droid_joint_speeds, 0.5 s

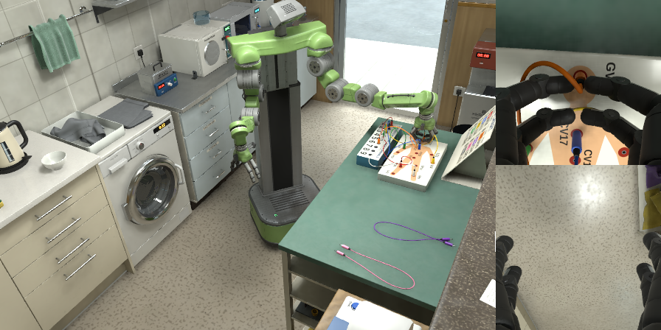R joints 26 -36 95 57 112 159 57, 397 -342 817, -2 3 -100, 87 48 0, 126, tips 18 -74 147, 18 74 147, -18 74 147, -18 -74 147. L joints 33 40 43 24 40 -139 -121, 537 551 861, -14 16 -98, 74 68 0, 7, tips 18 12 129, 18 -11 129, -18 -10 129, -18 10 129. Torso joints 580. Base. Camera 2138 -708 2111, -80 18 -57, 28 96 -9

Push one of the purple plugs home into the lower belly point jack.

[0.00, 0.00, 0.00, 0.00, 0.00, 0.00, 0.00, 0.00, 0.000, 0.000, 0.000, 0.000, 0.000, 0.000, 0.000, 0.000, 0.000, 0.000, 0.000, 0.000, 0.00, 0.07, 0.08, -0.09, 0.08, -0.11, 0.07, 0.61, 0.000, 0.034, 0.006, 0.000, -0.034, 0.005, 0.000, -0.036, 0.006, 0.000, 0.037, 0.006, 0.001, 0.000, 0.000, 0.000]
